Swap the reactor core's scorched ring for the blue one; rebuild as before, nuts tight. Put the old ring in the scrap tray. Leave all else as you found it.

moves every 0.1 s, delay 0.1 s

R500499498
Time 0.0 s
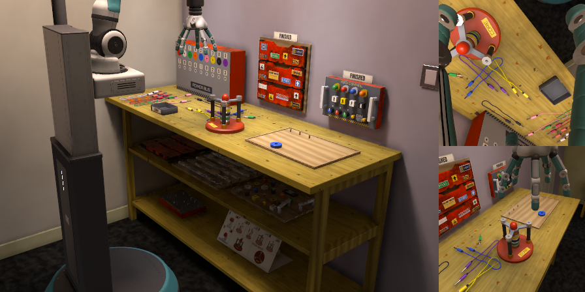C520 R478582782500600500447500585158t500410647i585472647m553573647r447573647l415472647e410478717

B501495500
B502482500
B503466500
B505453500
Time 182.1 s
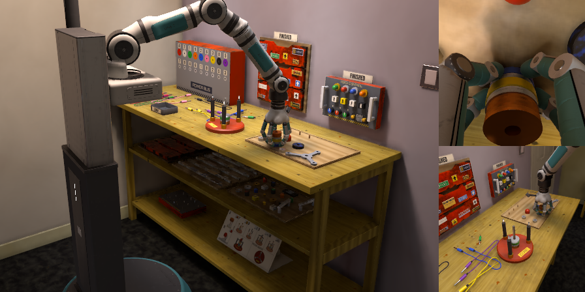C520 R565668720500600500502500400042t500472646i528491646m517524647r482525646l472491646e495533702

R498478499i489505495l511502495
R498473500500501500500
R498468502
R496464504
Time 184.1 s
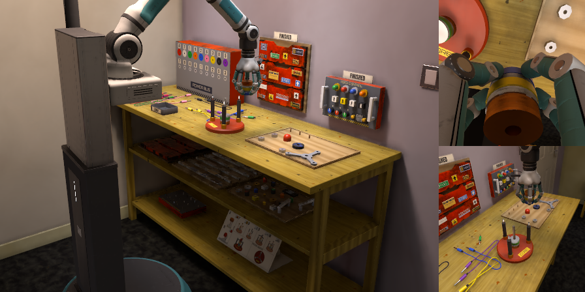C520 R534623759500600500495500400042t500472646i528491646m517524647r482525646l472491646e465499713

R474500531501501500500
R474500530501502500500
R474500530
R476501528
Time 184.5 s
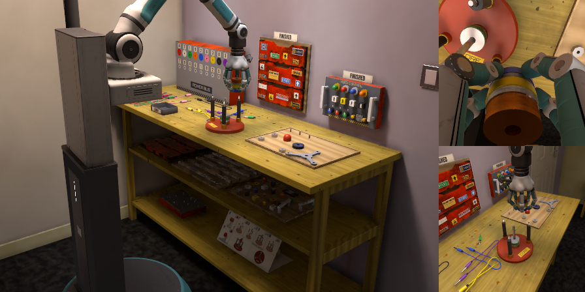C520 R523623773500600500492500400042t500472646i528491646m517524647r482525646l472491646e461499719

R479502525
R483502521500501500500
R485503517
R488505511501501500500
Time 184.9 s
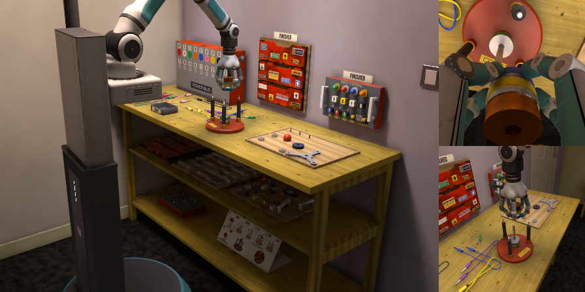C520 R514625784500600499491499400042t500472646i528491646m517524647r482525646l472491646e458500725

R492506507
R496505503
R499504500
Rr509491495
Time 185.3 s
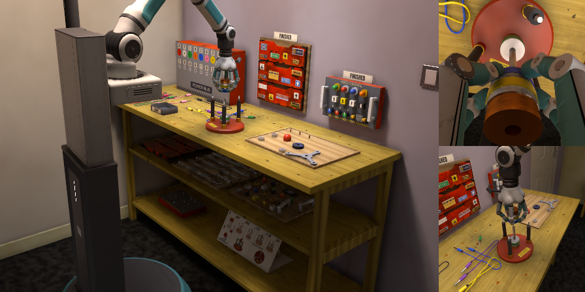C520 R512627787500600500491500400042t500472646i528491646m517524647r482525646l472491646e457502727

hold
hold
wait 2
R500499497
hold
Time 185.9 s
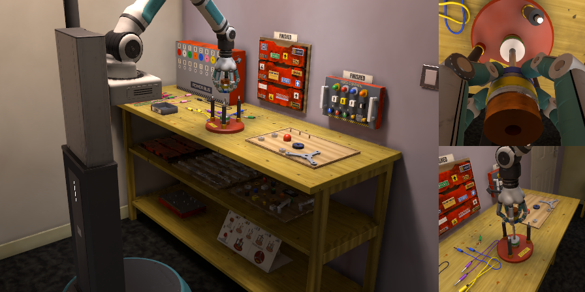C520 R512628787500600500491500400042t500472646i528491646m517524647r482525646l472491646e457502727

R500498498
hold
hold
R500504499
R500509499
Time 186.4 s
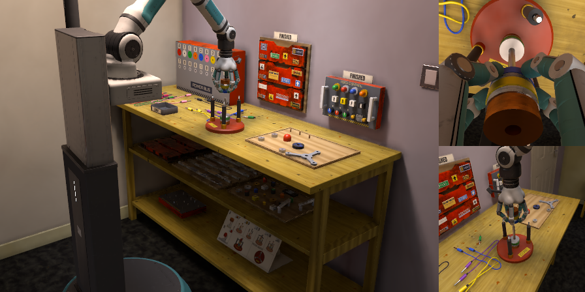C520 R512628787500600500491500400042t500472646i528491646m517524647r482525646l472491646e457502727

R500513499
R500513500
R499510499
R499507499
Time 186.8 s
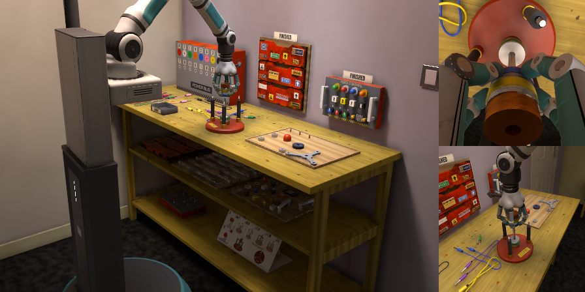C520 R512633787500600500491500400042t500472646i528491646m517524647r482525646l472491646e459505729

R500505498
R500504499
R500502499
hold
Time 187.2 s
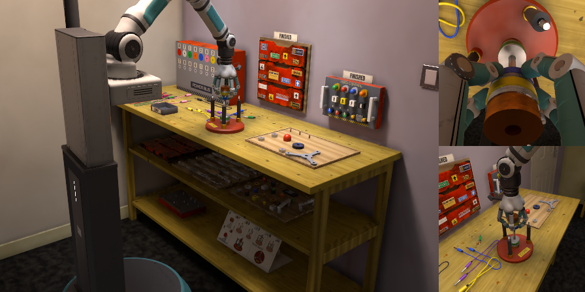C520 R512636787500600500491500400042t500472646i528491646m517524647r482525646l472491646e460506730

hold
hold
R500502498
R500507498
R499510498
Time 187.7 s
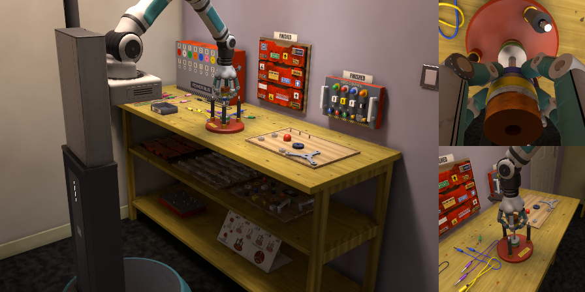C520 R512638787500600500491500400042t500472646i528491646m517524647r482525646l472491646e460507731

R499511499
R500510499
R500511499
R500511498501500500500
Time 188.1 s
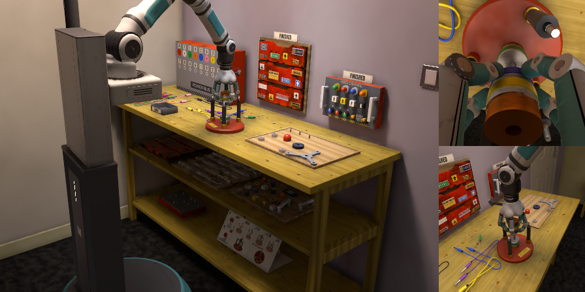C520 R512643787500600500491500400042t500472646i528491646m517524647r482525646l472491646e462509732

R499511498502500500500
R499514498503500499500
R500517498504500499500
R500515498
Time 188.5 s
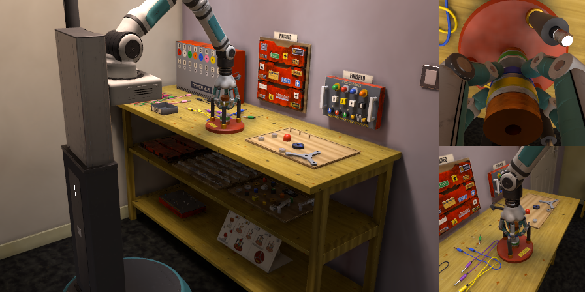C520 R512649787501600503491503400042t500472646i528491646m517524647r482525646l472491646e463512733

R500512498502500500500
R499510499502500500500
R499508499
hold
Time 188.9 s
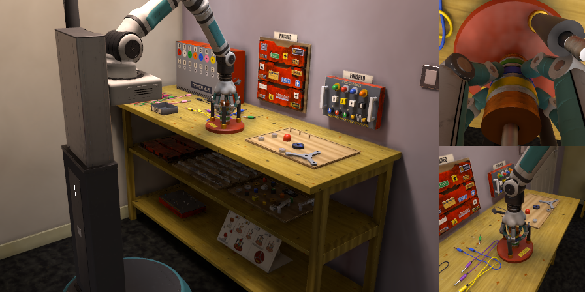C520 R512655787501600506491506401042t500472646i528491646m517524647r482525646l472491646e465515734

hold
hold
R500500498499500500500t500506497i492504497m494491496r506493496l508502497
R499499497t500502499i497501499m498497499r502498499l503501499
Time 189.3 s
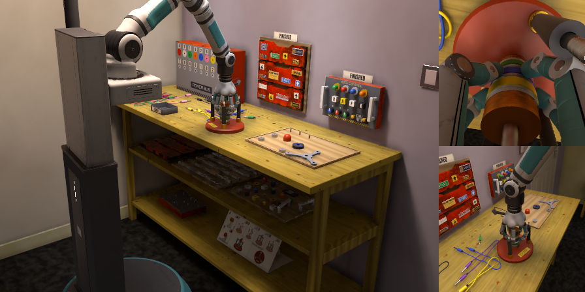C520 R512655787501600506491506401042t500472646i528491646m517523646r482524646l472491646e466515735

R499499497498500500500t500499500i501500500m500501500r500501500l499500500
R500498497497500500500m500501500r500501500
R500498497497500500500m500501500r500501500
R499497496497500501500t500500499i501500500m501501500r499501500l499500500
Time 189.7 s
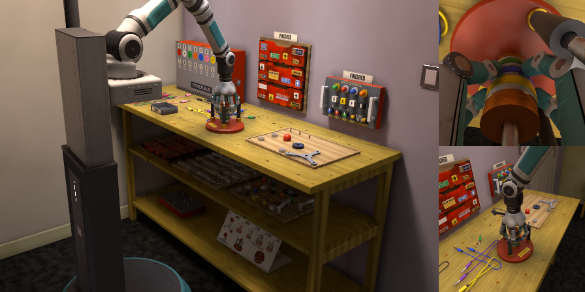C520 R512655787501600502491502400045t500470647i530490647m518524647r481525646l470490646e466516735

R499494497t500498500i503500500m502503500r498502500l497499500
R499489497t500494499i506499499m504505499r497505500l494498499
R500483498t500494499m503504500l495498500
R500478499t500496499i503499500r499502500l498499500
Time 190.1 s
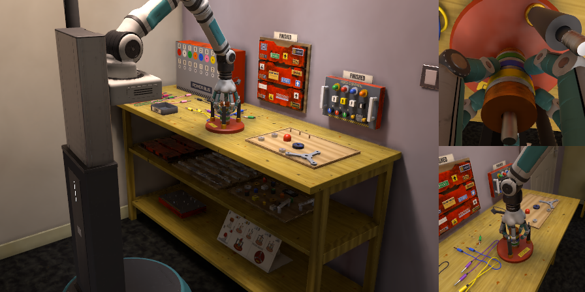C520 R512652786500600500491500400054t500465647i534489646m520528646r479529646l467489646e465515735

R500471499t500499500i500500501
R500466499
R500464499i499500500
R500465499r500500501
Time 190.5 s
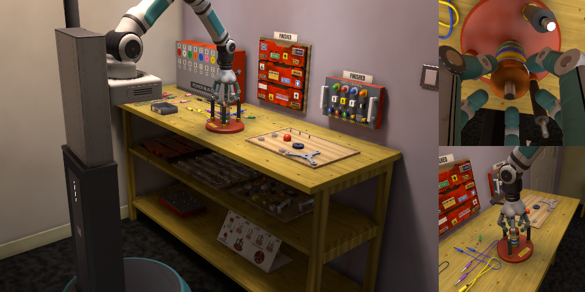C520 R512640786500600500491500400057t500463646i535489647m521529647r479530646l465488646e462508731

R500472499
R500481499
R500490499
hold
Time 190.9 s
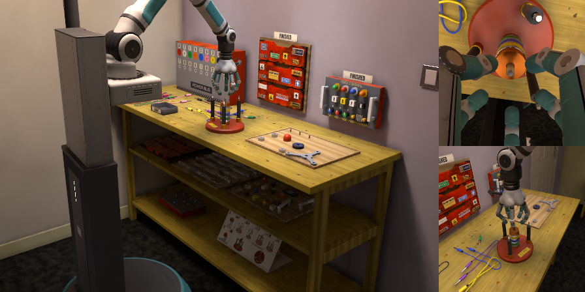C520 R512630786500600500491500400058t500463646i535489647m521529647r478530647l466488646e458503728

R499499498
hold
Ri501500500m500501500l499500501
Rt500493503i511496503m505507502r495506502l488496504
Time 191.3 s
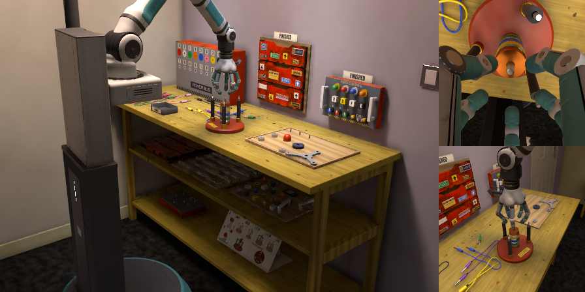C520 R512629786500600500491500400058t500463646i535489647m521529647r478530647l465488646e458502727

Rt500476505i531490505m515520504r485520504l467490504
Rt500459503i556482496m522530503r478531503l442481494
Rt500460498i558481486m526535498r474535498l437480481
Rt500470495m518526496r482525496l454485479
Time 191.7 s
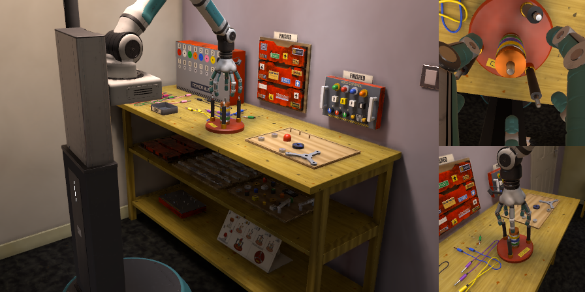C520 R512629786500600500491500400118t500431652i576475650m539553651r461553652l422474649e458502727

Ri520494488r490514496
Ri511496491l491497492
Ri510497492
R500499498t500506500m500499499r501499499
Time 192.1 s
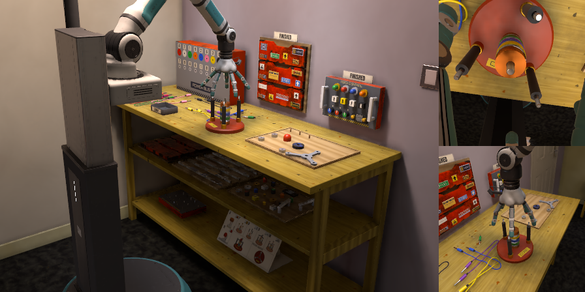C520 R512629786500600500491500400158t500409647i607465634m552572647r447573647l389464630e458502727

R503496495t500511500m498496499r503496499
R507493490500499500500t500512500m496494500r505494500
R514492481t500510500m494492500r505493500
R522493471500498500500t500507500m494492500r506492500
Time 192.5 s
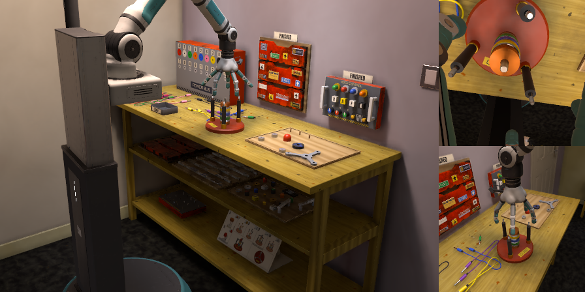C520 R514628784500600500492500400147t500421647i613463629m549567647r451567647l387463629e458502726

R531494461500497500500t500505499m494491499r506492499
R535496455500497500500t500504499m494492499r506492499
R537497453500497500500t500505500m494492500r506492500
R537497453500497499500t500506500m494491500r506491500
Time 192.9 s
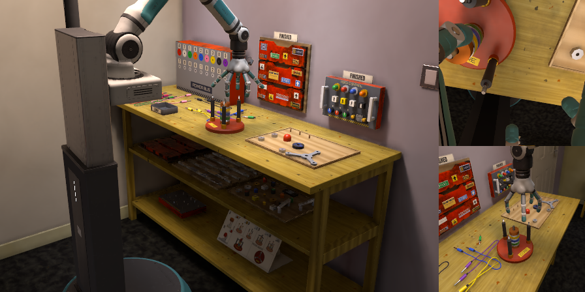C520 R527626767499600500496500400125t500429646i613463629m541556646r459557646l387463629e463500719

R538498452500497499500t500507500m493491500r506491500
R538499452500497500500t500507500m493490500r507491500
R538499452500497500500t500508500m497496500r503496500
R537499453499497499500t500508500m497496500r503496500
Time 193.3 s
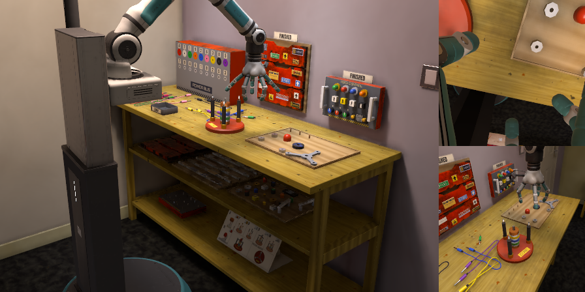C520 R543626747499600501500501400102t500437647i613463629m533546646r466547647l387463629e470502711

R537499453499497499500t500508500m498497500r503496500
R537499453500497500500t500504500
R538500453500497500500t500504500
R537502453500497499500t500503500m498497500r502497500l501500501
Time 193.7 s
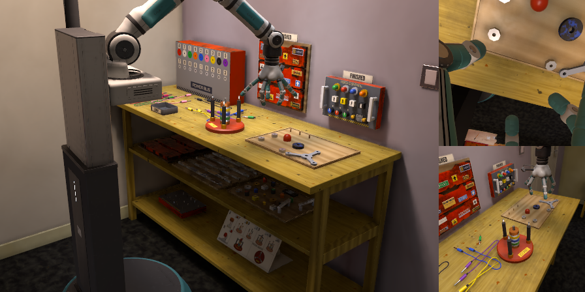C520 R560626727499600501505501400091t500445647i613463629m531543647r469543647l387463629e478506702

R537505453500497499500t500501500m499500500r500499500l500500501
R536508453500497500500t500501500
R536514455499497500500r499501500
R534520457499496499500
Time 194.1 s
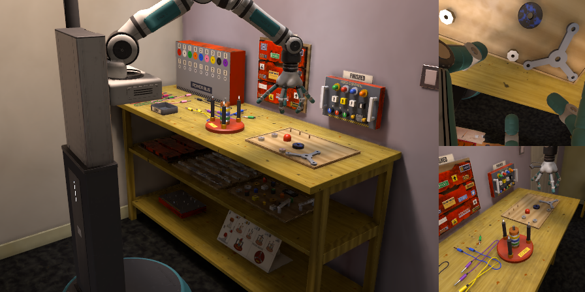C520 R576629707499600501509501400088t500447647i613463629m530542647r470541647l387463629e487514694

R530528461500496499500
R526535467500496499500
R517539477500497499500
R509537487500497499500
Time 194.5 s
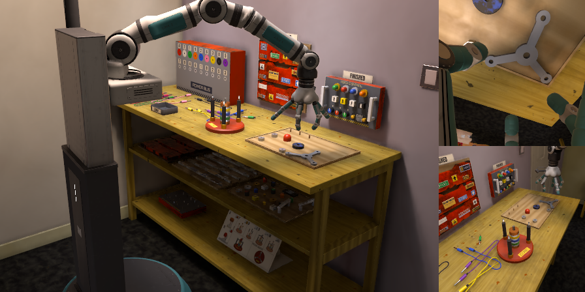C520 R588642692499600500515501401088t500448647i613464629m530542647r469542647l388463629e497530687

R503527495
R500517499
R500507500
hold
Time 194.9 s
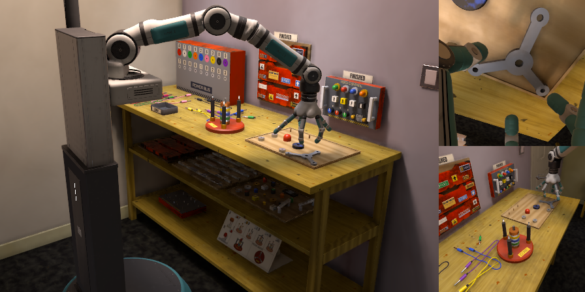C520 R590653689500600501517501402088t500448647i613464629m530542647r469542647l388463629e501541685

hold
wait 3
R497499502
hold
hold
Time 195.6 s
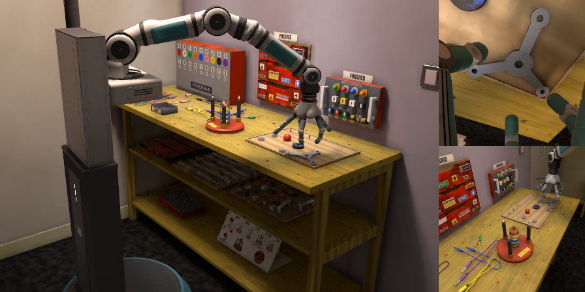C520 R590653690500600501517501401088t500448647i613464629m530542647r469542647l388463629e501541685

hold
Rm501500500
Rt500495502m504504502r497505502
Rt500486503m509512503r490514503
Rt500471502m517524502r485520502
Rt500469498m518524498r482525498
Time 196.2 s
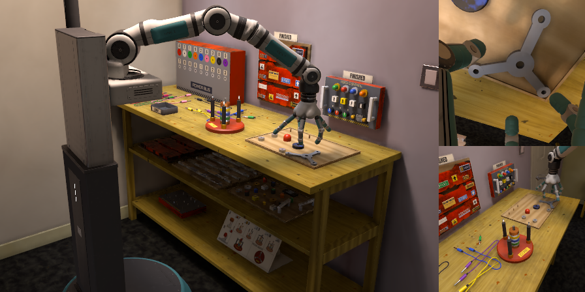C520 R590653690500600501517501401101t500442649i613464629m534547649r466547649l388463629e501541685

Rt500479497m511515497
Rt500490497m507509497
Rt500499500
Rt500499500
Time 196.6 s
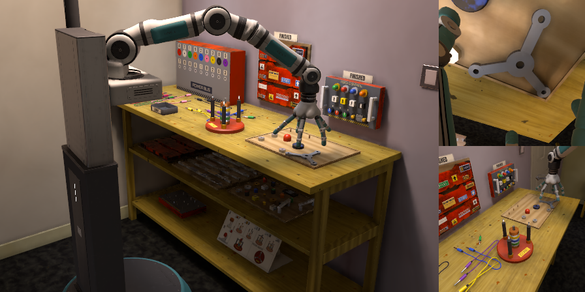C520 R590653690500600501517501401158t500411647i613464629m551570647r448571647l388463629e501541685

Rt500499500
R499498500t500505499m498498500r501499499
Rt500510500m496495500r503496500
R499497500t500511500m495493500r505494500
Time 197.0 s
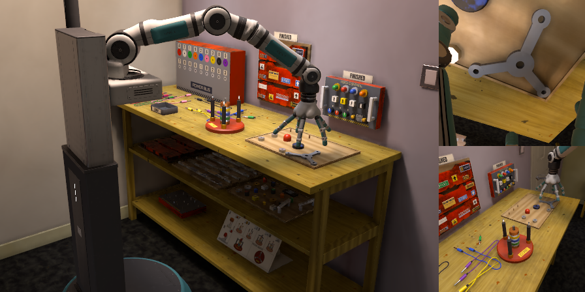C520 R590653690500600501517501401158t500412647i613464629m552572647r448572647l388463629e501541685

R499497500t500510500m494492500r505492500
R499496500500499500500m494492500r506492500
R499494499t500505500m494491500r506491500
R499493499t500504500m494491500r506491500
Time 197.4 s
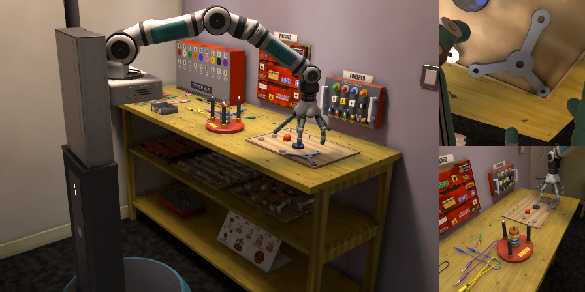C520 R590652690500600501518501402136t500426647i613464629m545562647r455563647l388463629e500540685

R500493499t500505500m493491500r506491500
R500494499500499500500t500506500m493491500r507491500
R501495498t500507500m493491500r507491500
R501496497t500507500m493491500r507491500
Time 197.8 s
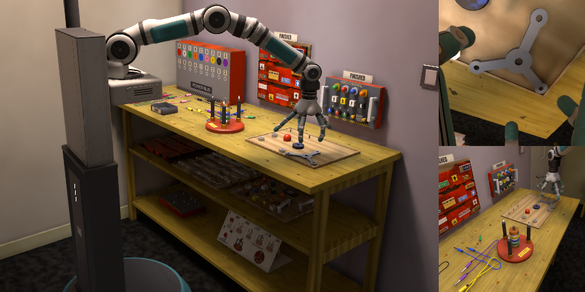C520 R590650690500600501519501402115t500432647i613464629m537551647r462552647l388463629e500539685

R501498497t500508500m497496500r503496500
R501500497t500508500m497496500r503496500
R501502498500499500500t500508500
R501504498t500500499m499499500r501499500
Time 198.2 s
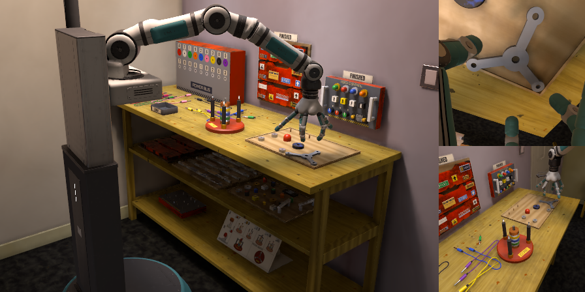C520 R591649688500600501519501402096t500441647i613464629m532544647r468545647l388463629e500540685

R500505499t500503499i499500501m497496499r503495499l502501502
R499506499t500502500i500500499m500499500r501499500l500500499
R499506499500499499500t500502500m499499500r501499500l500500499
R499507499t500505500i499500501m498497500r502497500l501500501
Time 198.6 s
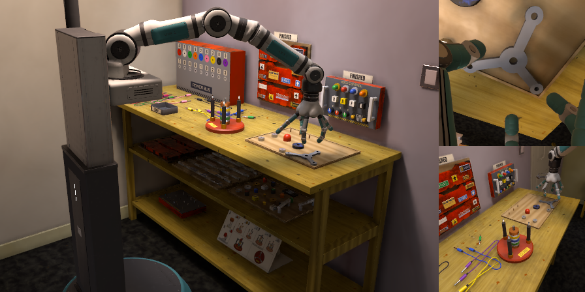C520 R592652688500600501520501402088t500445646i612464630m530541646r470541646l389464631e501543684

R499506500500499500500t500502500i502499498m501501500r499501500l499500499
R499505500r499501500
R499503500i503499497l499500499
R499501500
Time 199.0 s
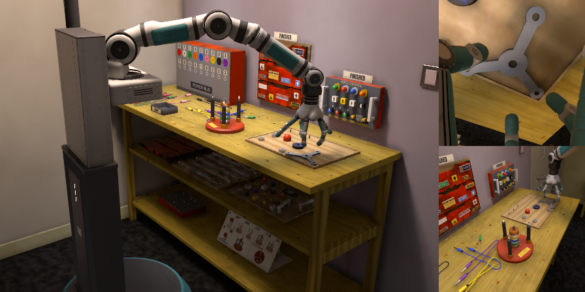C520 R592655688500600501521501402086t500448646i610464631m530541646r470541647l388464630e502545684

R499501500i503499497
hold
hold
hold
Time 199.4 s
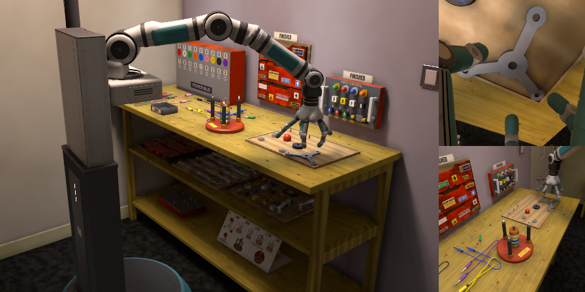C520 R592656688500600501521501402088t500448646i611464631m531542646r470542647l387463629e502545684

R499501500t500502500i502500498m499498500r501498500
R499503500t500505500m497496500r503495500
R498507500t500509499m495493499r505493498
R498511500t500511495i502499498m493491495r507491494
